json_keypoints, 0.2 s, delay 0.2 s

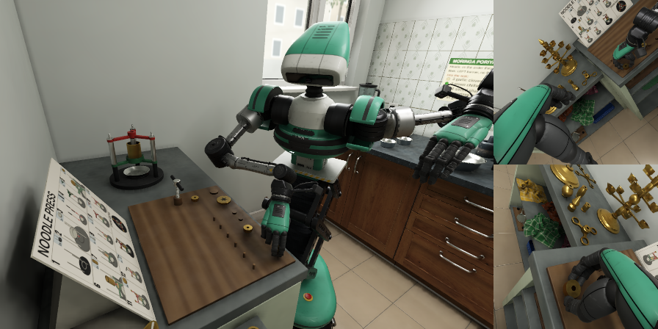R 457 108 25, 0 0 -100, 94 34 0, 22, tips 15 29 124, 23 67 125, 6 66 125, -10 40 64, -21 39 57. L 322 411 321, 1 0 -100, -87 50 -1, 96, tips 15 12 123, 21 -106 124, 4 -106 125, -13 -107 122, -28 -104 102. Base. Camera 1003 339 539, -77 -51 -39, -57 82 5
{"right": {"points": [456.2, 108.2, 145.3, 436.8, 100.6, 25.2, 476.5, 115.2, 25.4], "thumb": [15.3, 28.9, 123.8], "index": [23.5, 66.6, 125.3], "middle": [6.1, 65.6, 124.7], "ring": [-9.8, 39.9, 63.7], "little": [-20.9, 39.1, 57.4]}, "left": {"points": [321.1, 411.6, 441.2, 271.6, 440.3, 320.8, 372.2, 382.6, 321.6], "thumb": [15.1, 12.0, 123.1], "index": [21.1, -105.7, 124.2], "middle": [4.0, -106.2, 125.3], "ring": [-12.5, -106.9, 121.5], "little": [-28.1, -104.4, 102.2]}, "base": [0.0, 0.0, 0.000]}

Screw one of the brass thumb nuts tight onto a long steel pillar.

{"right": {"points": [456.3, 108.2, 145.4, 443.9, 103.3, 25.4, 469.5, 112.7, 25.4], "thumb": [16.3, 40.9, 120.8], "index": [22.5, 58.6, 123.3], "middle": [6.1, 58.6, 122.7], "ring": [-9.7, 39.8, 58.9], "little": [-19.9, 39.1, 54.4]}, "left": {"points": [321.0, 411.6, 441.3, 271.6, 440.3, 320.9, 372.2, 382.6, 321.7]}}
